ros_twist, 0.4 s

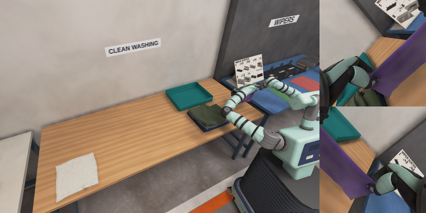R 654 -88 174, 9 1 -100, 99 11 9, 1, tips 12 35 102, 14 49 105, 3 48 104. L 633 116 173, 8 1 -100, -99 -11 -8, 0, tips 12 -36 102, 14 -49 104, 3 -48 104. Base. Camera -318 1042 1064, 74 -18 -65, -25 -97 -2

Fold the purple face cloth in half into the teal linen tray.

right_twist: {linear: {x: 0.045, y: -0.013, z: 0.120}, angular: {x: 0.01, y: -0.41, z: -0.12}}
right_gripper: {position: 0.000}
right_thumb: {thumb_x: 0.000, thumb_y: 0.000, thumb_z: 0.000}
right_index: {index_x: 0.000, index_y: 0.000, index_z: 0.000}
right_middle: {middle_x: 0.000, middle_y: 0.000, middle_z: 0.000}
left_twist: {linear: {x: 0.069, y: -0.009, z: 0.117}, angular: {x: 0.03, y: -0.42, z: -0.14}}
left_gripper: {position: 0.000}
left_thumb: {thumb_x: 0.000, thumb_y: 0.000, thumb_z: 0.000}
left_index: {index_x: 0.000, index_y: 0.000, index_z: 0.000}
left_middle: {middle_x: 0.000, middle_y: 0.000, middle_z: 0.000}
cmd_vel: {linear: {x: 0.000, y: 0.000}, angular: {z: 0.000}}
